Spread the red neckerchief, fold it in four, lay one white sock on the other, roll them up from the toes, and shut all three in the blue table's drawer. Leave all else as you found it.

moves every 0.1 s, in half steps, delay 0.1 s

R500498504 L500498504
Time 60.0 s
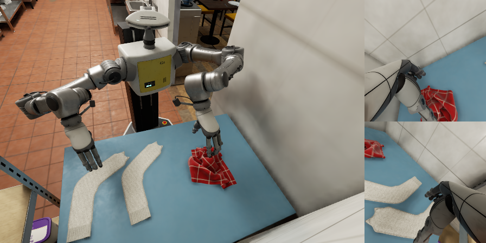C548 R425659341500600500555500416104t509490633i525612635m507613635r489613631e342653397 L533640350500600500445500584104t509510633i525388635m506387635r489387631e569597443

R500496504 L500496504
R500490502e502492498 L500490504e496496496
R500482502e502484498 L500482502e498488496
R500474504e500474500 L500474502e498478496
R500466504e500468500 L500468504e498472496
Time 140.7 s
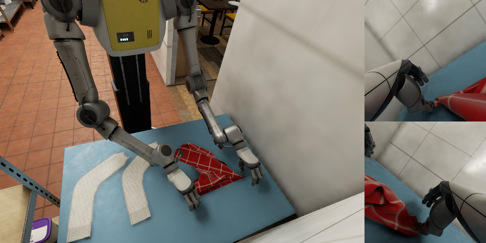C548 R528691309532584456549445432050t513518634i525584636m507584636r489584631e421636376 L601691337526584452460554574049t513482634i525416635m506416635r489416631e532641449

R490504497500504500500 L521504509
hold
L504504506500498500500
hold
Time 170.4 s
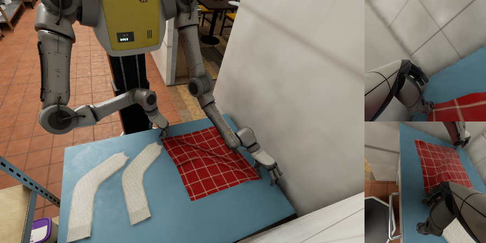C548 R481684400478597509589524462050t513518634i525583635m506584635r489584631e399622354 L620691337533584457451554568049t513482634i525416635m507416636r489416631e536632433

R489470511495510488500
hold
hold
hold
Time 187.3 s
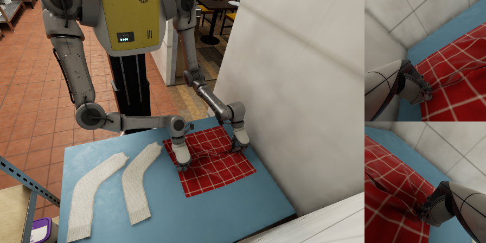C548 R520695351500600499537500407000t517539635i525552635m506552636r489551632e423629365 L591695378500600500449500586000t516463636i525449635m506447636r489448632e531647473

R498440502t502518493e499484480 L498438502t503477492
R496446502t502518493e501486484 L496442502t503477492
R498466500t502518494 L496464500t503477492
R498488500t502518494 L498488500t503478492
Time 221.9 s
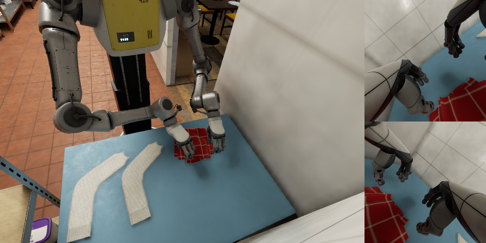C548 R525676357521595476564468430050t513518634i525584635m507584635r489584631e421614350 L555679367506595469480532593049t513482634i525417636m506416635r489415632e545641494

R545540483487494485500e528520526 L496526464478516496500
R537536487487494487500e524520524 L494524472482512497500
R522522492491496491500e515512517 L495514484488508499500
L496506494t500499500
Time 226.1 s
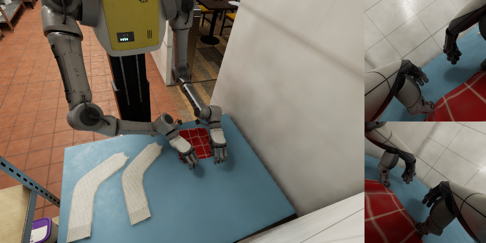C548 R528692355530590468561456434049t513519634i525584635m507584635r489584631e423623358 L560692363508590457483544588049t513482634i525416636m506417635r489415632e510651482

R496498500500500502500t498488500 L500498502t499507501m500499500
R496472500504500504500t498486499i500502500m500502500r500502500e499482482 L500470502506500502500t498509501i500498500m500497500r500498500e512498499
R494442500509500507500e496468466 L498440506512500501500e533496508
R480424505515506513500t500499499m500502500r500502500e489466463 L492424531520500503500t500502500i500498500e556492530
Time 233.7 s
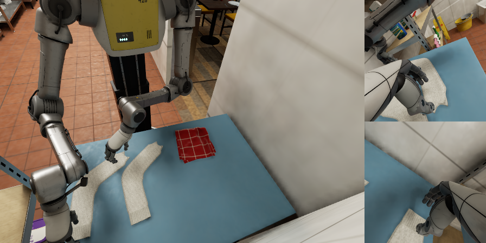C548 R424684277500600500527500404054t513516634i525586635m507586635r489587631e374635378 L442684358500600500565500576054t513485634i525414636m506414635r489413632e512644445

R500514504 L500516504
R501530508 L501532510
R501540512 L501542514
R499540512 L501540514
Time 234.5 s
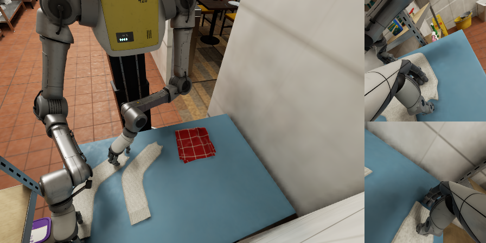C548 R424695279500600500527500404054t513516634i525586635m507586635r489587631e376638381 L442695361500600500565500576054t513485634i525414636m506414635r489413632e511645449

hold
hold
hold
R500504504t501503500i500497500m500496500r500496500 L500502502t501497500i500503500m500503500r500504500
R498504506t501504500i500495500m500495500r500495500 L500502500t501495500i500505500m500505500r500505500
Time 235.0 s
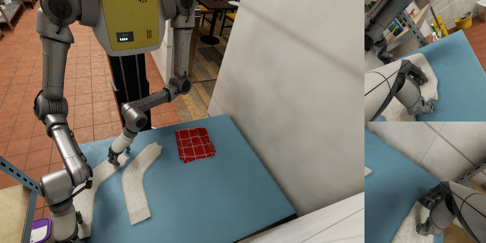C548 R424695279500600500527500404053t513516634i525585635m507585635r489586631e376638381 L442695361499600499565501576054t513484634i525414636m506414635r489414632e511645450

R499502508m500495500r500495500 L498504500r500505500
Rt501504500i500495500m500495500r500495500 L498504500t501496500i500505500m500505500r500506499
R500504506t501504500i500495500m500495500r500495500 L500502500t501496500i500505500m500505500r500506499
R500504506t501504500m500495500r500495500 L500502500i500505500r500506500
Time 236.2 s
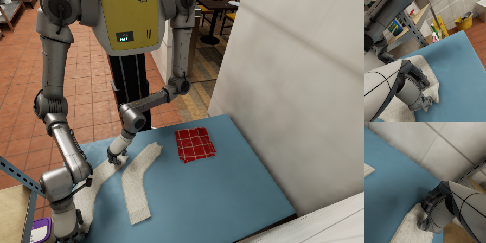C548 R423695281500600500527500404025t514526634i525567635m506566636r489566631e375638383 L441695359499600499565501576024t515470634i524430636m506430635r489434631e510645448

R500504506t501506500i500495500m500494500r500495500 Li500505500m500504500r500505500
R500504506t501506500i500495500m500494500r500495500 L500504500t501496500i500505500m500504500r500505500
R500504506t501507500i500495500m500494500r500495500 Lt501496500i500505500m500504500r500505500
R500504506t501507500i500495500m500494500r500495500 L500504500i500506500m500504500r500505500
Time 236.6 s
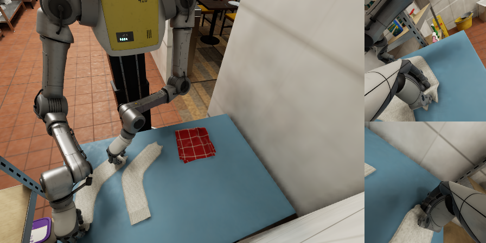C548 R423695282500600500527500404014t515530635i525561636m506559636r489560632e375638383 L440695359499600499565501576014t516465634i525435636m506435635r489440631e509644447

R500504506t501507500i500495500m500494500r500494500 L500504500t501496500i500506500m500504500r500505500e505496490
Rt501507500i500494500m500494500r500494500 Lt501496500i500506499m500504500r500505500e513494485
R500504504t501508499i500494499r500494500 Li500506499m500504500r500505500
Rt501508499i500494498m500497499 Lt501496500i500506500m500504500r500504500
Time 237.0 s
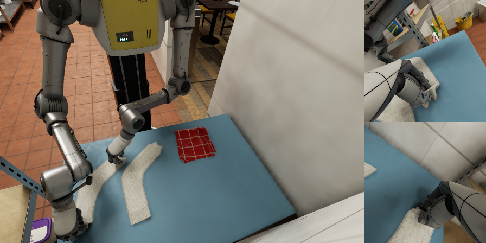C548 R423695282500600500527500404002t516535635i525554636m507553636r489553632e375639384 L440695358500600499565501576004t517461634i525442635m506440635r489446632e511644445

Rt501508498i499497499m500497498 Lt501496500m500504500
Rt502514496i498495498m499495497 Lt501496500i500505499m500504500
Rt502519494i497492497m499494497 Lt501495500i500505498m500505500
Rt502519494i498491497 Lt501494500i500502499m500505500
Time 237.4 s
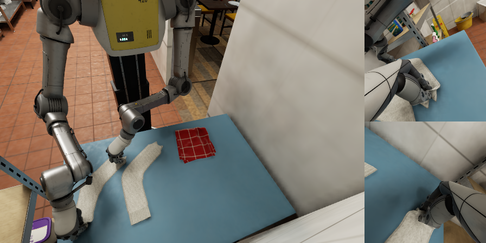C548 R423695283500600500527500404000t516537635i524553635m506552636r489551632e374639384 L440695358500600500565501576000t517460635i526445636m506445636r489449631e511644445

Rt502519494m500494497 Lt501497500m500503500
Rt502519494 Lt501490497i498506498m500502499
Rt502520494i498492497 Lt502483494i497510496m500505497
R500498504t502520494 L502498502t502479493i497512496m500506497
R500474502t502520494 L502474502t502480493
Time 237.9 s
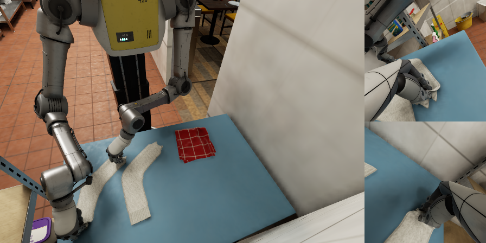C548 R423695283500600500527500404000t516537635i525552635m507552636r489551632e374639384 L440695358500600500565500576000t517460635i525445636m507445636r489449631e511644445

R500448502t502520493 L502448502t502480493
R502428502t502520493i497491496 L500428502t502480492m499506497
R502432504t502520493 L498432502t502480492
R502454502t502519493 L498456502t502480493
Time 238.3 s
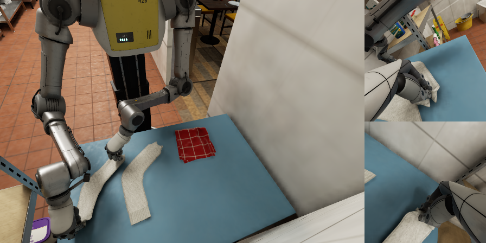C548 R423685282500600500527500404000t516538635i526552635m507553636r489551632e372637383 L440685358500600500565500576000t517459635i526446636m507445636r489449631e512643444

Rt502519493 Lt502480493
Rt502519493 Lt502480493
Rt502519493 Lt502480493
Rt502519493 Lt502480493
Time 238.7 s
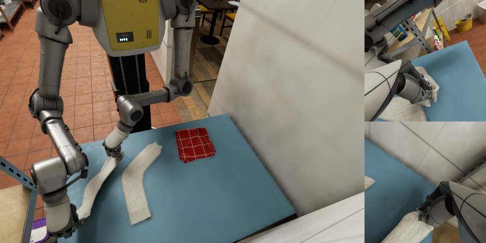C548 R423681282500600500527500404000t516538635i526552635m507553636r489551632e371637382 L440681358500600500565500576000t517459635i526446636m507445636r489449631e512643443

R507496508t502519493 L505496508t502480493
R528492522500496500500t502519493 L516492525500496500500t502480493
R553486538500492500500t502519493 L529488542500492500500t502480493
R570480549500488502500t502519494 L538484554500488500500t502480493
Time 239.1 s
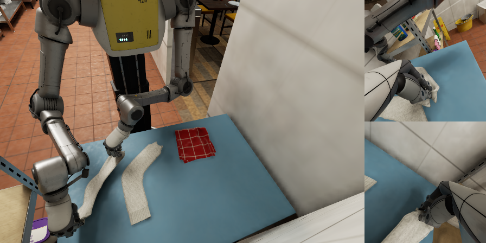C548 R429680286500600500529500404000t516538635i526552635m507553636r489551632e373638384 L443680362500600500563500578000t517459635i526446636m507445636r489449631e514644447

R576478553500488502500t502519494 L544482559500486500500t502480493
R578480555500486500500t502519494e522510504 L544482559500488500500t502480493
R576484551500488500500t502519493e524508504 L544486555500488500500t502480493
R571496541500490500500t502519493 L543496543502490500500t502480493
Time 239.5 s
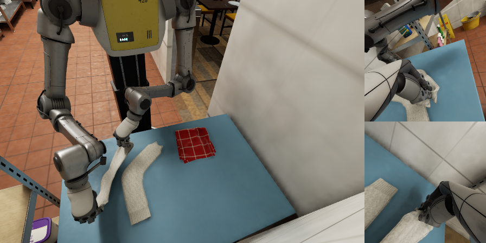C548 R444676296499600500538500407000t516538635i526552635m507553636r489551632e378640385 L452676373499600499556501583000t517459635i526446636m507445636r489449631e519647460

R568506529500492500500t502519493 L546506531502492500500t502480493
R561520516t502519493 L549520519t502480493
R557526506t502519493 L551528509t502480493
R552532502t502519493 L550534503t502480493
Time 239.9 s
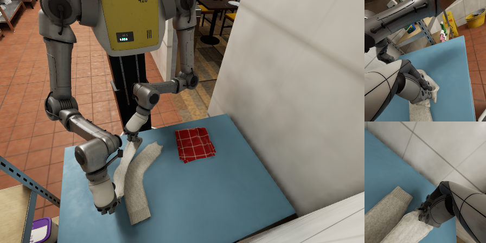C548 R455679300499600500541500409000t516538635i526552635m507553636r489551632e386642386 L460679377499600500553500585000t517459635i526446636m507445636r489449631e526647467

R548532501t502519493 L550534501t502480493
R546528501t502519494 L546530501t502480493
R540526501t502519494 L542528501t502480493
R540524499t502519494 L540526499t502480493
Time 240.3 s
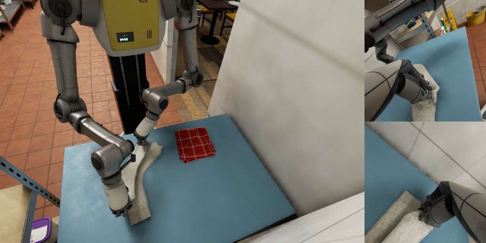C548 R466687300499600500541500409000t516538635i526552635m507553636r489551632e394643385 L471687377500600500553500585000t517459635i526446636m507445636r489449631e532646471

R538524499t502519493 L538524499t502480493
R538524499t502519493 L538524499t502480493
R534522500t502519493 L534522500t502480493
R522512500t502519493 L522512500t502480493
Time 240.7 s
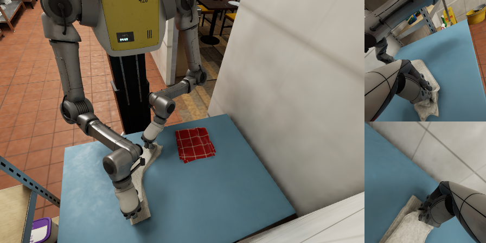C548 R473691299499600500541500409000t516538635i526552635m507553636r489551632e401642384 L478691377499600500553500585000t517459635i526446636m507445636r489449631e537644472

Rt502519493 L508504501t502480493
Rt502519493 Lt502480493
Rt502519493 L498498502t502480493
R498498502t502519493 Lt502480493
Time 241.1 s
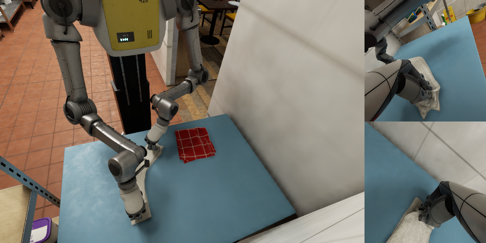C548 R475692299499600500541500409000t516538635i526552635m507553636r489551632e402642384 L480693377500600500553500585000t517459635i526446636m507445636r489449631e538644473

Rt502519494 Lt502480493
Rt501515495i498495498m499498498r500504500 Lt501485495i498506498m499501499r500495501
R500496502t499500498i500511501m500512500r500516502 L498496502t499504499i501485503m500486501r500480502
Rt497484499i500526501m500522500r500527501 Lt496523499i500472501m500473501r500469502
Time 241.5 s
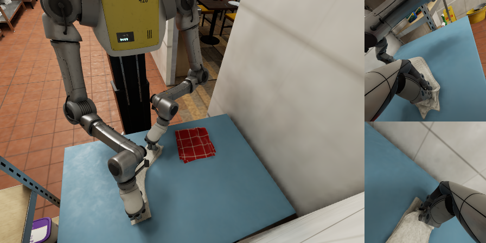C548 R475692299499600500541500409000t517539634i526555636m507556636r489556632e402642384 L480692377499600500553500585000t517458635i526444636m506442636r488442633e538644473

R498494502t497479500i500525501m500524500r500528500 L498496502t495530499i502468499m500471500r500471499
Rt497480500i499519499m500516499r500517499 L500496502i499477498m500482499r500483498
R500494502t499491500i499510499m500511499r500508499 L500494502i499487498m500489499r500490498
R500480502 L500486502
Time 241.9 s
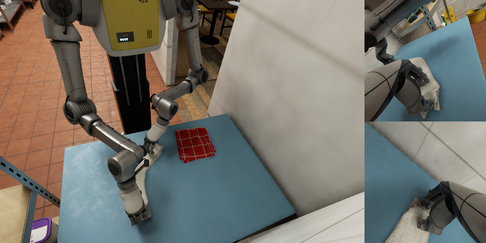C548 R475692299499600500541500409044t513519634i525580636m507579635r489582632e402642384 L480692377500600500553500585056t513486634i526413636m507415636r488414632e538644473

R500454500 L500474500t500501500
R482438503500502500500 L502470500498500500500
R458436507500506500500 L502474500
R431448513500510500500e450504507 L502484500496500500500
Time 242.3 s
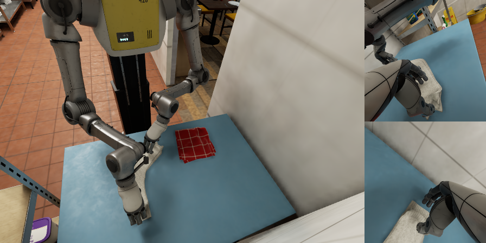C548 R473683299500600499540500408050t513518634i525584635m507584635r489584632e399642384 L480687376499600499553501585062t512488634i525410636m507411636r488410631e539644472

R413462516502512500500 L502492500496500502500
R403470515502512500500 L502496502496500502500
R401472517500512500500 L504496502496500502500
R403472517500514502500 L504498500496500502500
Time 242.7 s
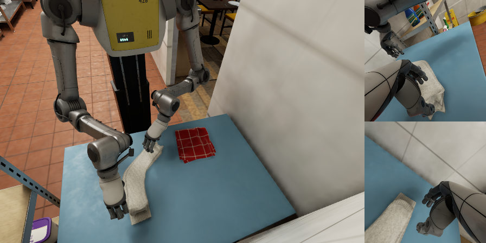C548 R455675302500600500532499405050t513518634i525584635m507584635r489584632e386643389 L480686376498600497553504585062t512488634i525410636m507411636r488410631e540644473

R403470517500514502500 L504498500496500502500
R407472517502514502500 L504498500496500502500
R413474516502512502500 L504496500496500502500
R427478513500510500500 L504496502496500502500
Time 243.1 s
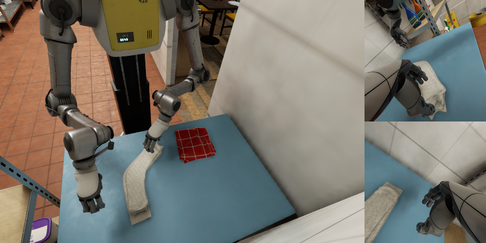C548 R434668305500600500522500402050t513518634i525584635m507584635r489584632e374643395 L481685375496600494553507585062t512488634i525410636m507411636r488410631e540644474

R441482510500508500500 L504496502496500502500
R463488509 L502498502
R484492505500502502500
hold
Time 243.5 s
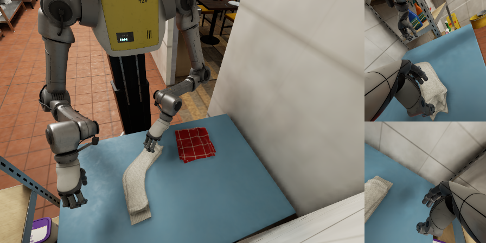C548 R425666306500600499519499402050t513518634i525584635m507584635r489584632e369642398 L481685375495600492553509585062t512488634i525410636m507411636r488410631e541643475

hold
L500502504
L501514510500498500500
L501526516502496498500
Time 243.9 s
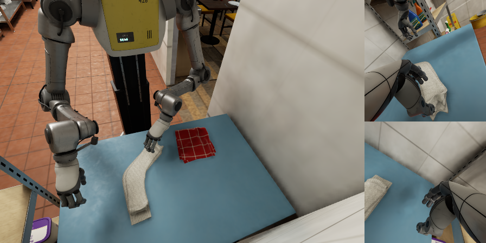C548 R425666306500600500518500402050t513518634i525584635m507584635r489584632e369642398 L481685375495600493553509585062t512488634i525410636m507411636r488410631e540644476

L501534518504496498500
L501534518502496498500
L501532516502496500500
L501524514
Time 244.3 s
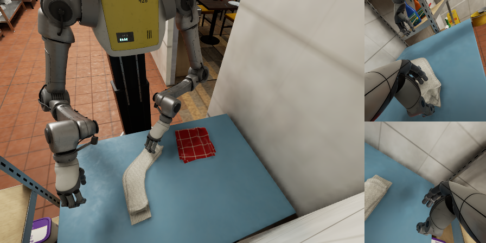C548 R425666306500600500518500402050t513518634i525584635m507584635r489584632e369642398 L482693379497600494550507586062t512488634i525410636m507411636r488410631e537645480

L501512508500498498500
L500504506
L500502504500500500500i500501500
hold
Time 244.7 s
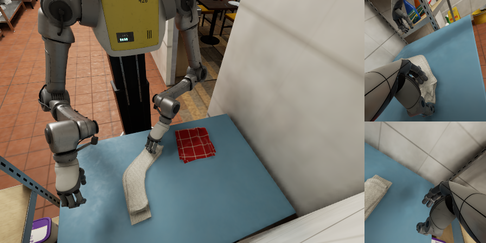C548 R425666306500600500518500402050t513518634i525584635m507584635r489584632e370642398 L482695380497600495549506587062t512488634i525410636m507410636r488410631e537645481

hold
hold
L500500500t500498501i500502500m500502500r500502500
L498500498t501495501i500505500m500505500r500505500
L498502498t501495500m500505500
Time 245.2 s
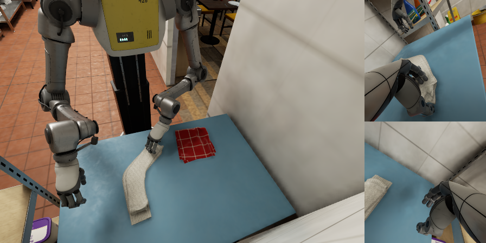C548 R425666306500600500518500402050t513518634i525584635m507584635r489584632e370642398 L482695379497600495549506587060t512488634i525412636m507412636r488412631e537645480

L498502498498500502500t501496500i500505500m500505500r500505500
L498502498t501496500i500505500m500505500r500505500
L498502498t501496500i500505500m500505500r500505500
L498502496496500500500t501495500i500506500m500505500r500505500
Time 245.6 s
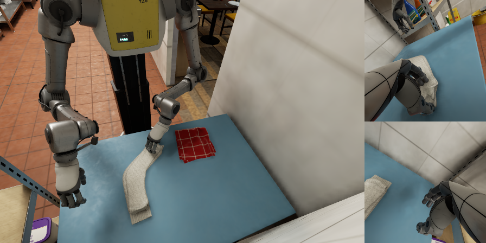C548 R425666306500600500518500402050t513518634i525584635m507584635r489584632e370642398 L481695379497600495549506587051t513486634i525418636m507418636r488419631e536645480

L498502496i500506500m500505500r500505500
L498502498496500502500t501495500i500506500m500505500r500505500
L498504498t501495500i500506500m500505500r500505500
L498504498496500502500t501494500i500506500m500506500r500505500
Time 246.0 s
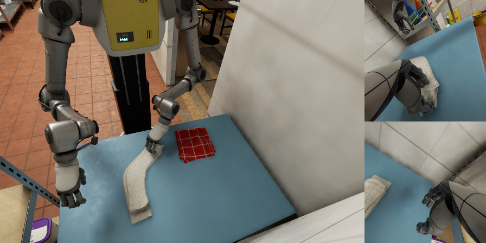C548 R425666306500600500518500402050t513518634i525584635m507584635r489584632e370642398 L481695377496600493549508587042t513483634i525425636m507424636r489425631e536645480

L498504498496500502500i500506500m500506500r500505500
L498504498496500502500t501493500i500506500m500506500r500505500
L498504498496500502500t501493500i500506500m500506500r500505500
L498504498494500504500t501492500i500507500m500506500r500505500
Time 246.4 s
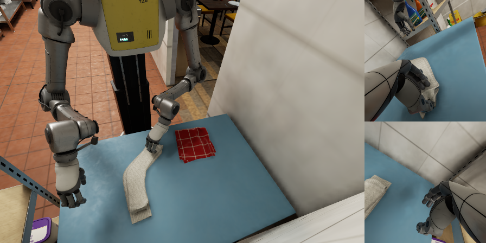C548 R425666306500600500518500402050t513518634i525584635m507584635r489584632e370642398 L480694376495599491549511586030t514479635i525433636m507433636r489432631e535646480

L498504498492500505500t501492500i500507500m500506500r500505500
L498506498492500505500t501492500i500507500m500506500r500505500
L498506498492500505500t501492499i500507499m500506499r500505500
L498506498490500505500t501491499i499507499m500506499r500506500
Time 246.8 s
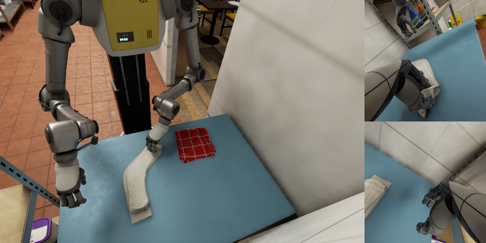C548 R425666307500600500518500402050t513518634i525584635m507584635r489584632e370642398 L480694376492599487549515586017t515474635i525441636m507439636r489437632e535646481

L500506498486500507500t501492500i499506500m500506500r500506500
L500506500485500509500t501494500i500505499m500505500r500506500
L500506502485500509500t501495500i500505499m500505500r500506500
L500506502488500507500t501494500m500505500r500506500
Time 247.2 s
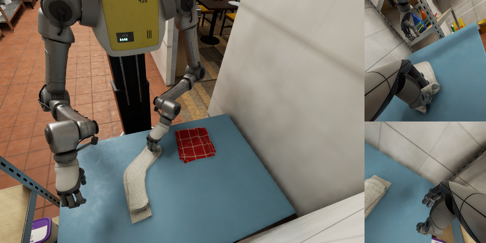C548 R425666306500600500518500402050t513518634i525584635m507584635r489584632e370642398 L479694375487597478548525584003t516466634i525446635m507445636r489445632e534646485

hold
R500500500 Lt501494500
Lt501493498i499505498m499504498
Lt501487496i498508497m499505497
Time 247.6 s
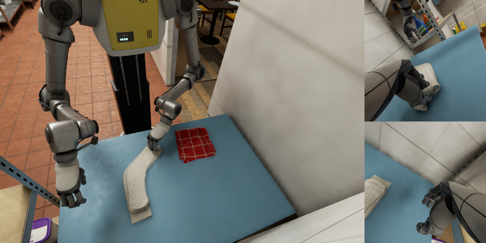C548 R425666306500600500518500402050t513518634i525584635m507584635r489584632e370642398 L479694375486596476547528584000t516464635i526447635m506447636r489449632e534646486

Lt502481494i497511496m499507496
Lt502481494
Lt502481494i496510496
Lt502481494
L498502500502500498500t502481494
L493480492510500493500t502481494
L489456483519498489500t502481494
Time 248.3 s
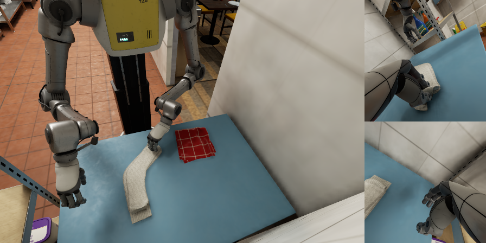C548 R425666306500600500518500402050t513518634i525584635m507584635r489584632e370643398 L479694375487597477548526584000t516463635i525447635m507447636r489449632e534646484

R500498502 L482444469523496486500t502481494
L475452462527496486500t502481494
L471464452527496486500t502481494
L468478444527496486500t502481494
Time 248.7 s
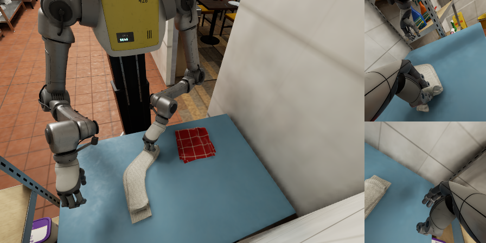C548 R425666306500600500518500402050t513518634i525584635m507584635r489584632e370643398 L475684367498600496547504588000t516463635i525448635m507447636r489449632e531646466

L468492442525494486500t502481494
L466506444525494486500t502481494
L470522450525494486500t502481494
L473534456527496486500t502481494
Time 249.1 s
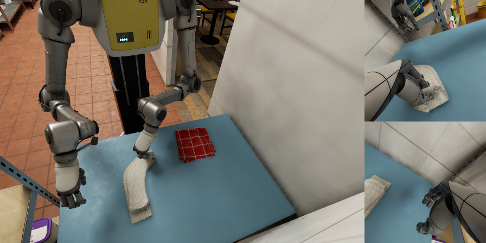C548 R425666306500600500518500402050t513518634i525584635m507584635r489584632e370643398 L469685357506599513543486589000t516463635i525448635m507447636r489449632e521642445

L480542465527498486500t502481494e460466417
L486542477523498488500t502481494e475466428
L495526490512498493500t502481494e491478459
Lt502481494e499492486
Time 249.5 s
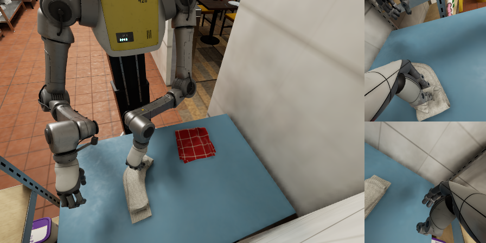C548 R425666306500600500518500402050t513518634i525584635m507584635r489584632e370642398 L466694351514594531539466585000t516464635i525448635m506447636r489449632e515636431

L502498504t502481494
Lt502481494
Lt502481494
Lt502482494i497509496m500506497r500499500
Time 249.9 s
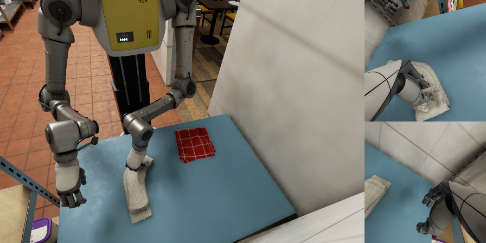C548 R425666307500600500518500402050t513518634i525584635m507584635r489584632e370642398 L466694351514594531539466585000t516464635i525448635m506447636r489449632e516636431

R500496502 L500498500t501490496i499501499m500498498r500493500
L500496502t500501498i500487501m500487500r500481502e511492489
R500494504 L500494502t499507499i501480501m499482499r500480500e519488485
R502494502 Lt498509500i500480500e517490487
